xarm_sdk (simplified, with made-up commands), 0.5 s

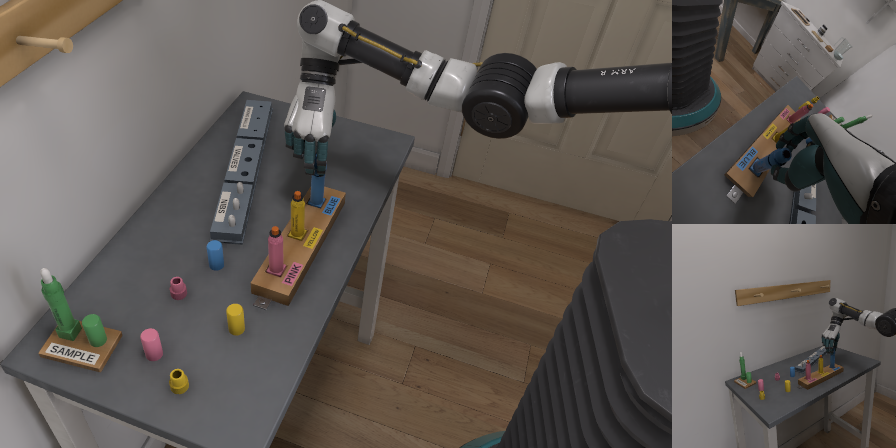R 557 -359 125, 0 0 -100, 6 100 0, 21, tips 15 27 124, 23 65 125, 6 63 125, -10 40 66, -21 39 60. Base. Camera 474 494 833, 4 -71 -71, -99 -10 5
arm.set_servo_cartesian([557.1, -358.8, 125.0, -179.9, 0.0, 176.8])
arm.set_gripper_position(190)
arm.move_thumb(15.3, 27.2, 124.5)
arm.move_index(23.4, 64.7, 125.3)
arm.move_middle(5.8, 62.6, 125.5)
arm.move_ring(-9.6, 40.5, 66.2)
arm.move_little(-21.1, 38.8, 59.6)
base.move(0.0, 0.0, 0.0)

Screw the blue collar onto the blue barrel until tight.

arm.set_servo_cartesian([555.3, -359.6, 124.6, -180.0, -0.3, 130.4])
arm.set_gripper_position(40)
arm.move_thumb(17.0, 40.1, 121.3)
arm.move_index(23.1, 59.8, 123.9)
arm.move_middle(5.9, 55.8, 122.7)
arm.move_ring(-9.6, 40.4, 60.9)
arm.move_little(-20.1, 39.8, 54.4)
